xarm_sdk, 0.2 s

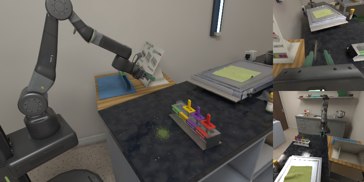R 674 -162 966, 79 -27 -56, -36 -93 -5, 36. Base. Camera 4 -862 1366, 55 70 -45, 76 -64 -8
arm.set_servo_cartesian([674.2, -162.2, 966.4, -174.4, -55.9, -25.7])
arm.set_gripper_position(280)
base.move(0.0, 0.0, 0.0)

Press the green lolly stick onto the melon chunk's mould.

arm.set_servo_cartesian([678.1, -134.7, 965.5, -176.3, -55.6, -25.6])
base.move(0.1, 0.0, 0.0)
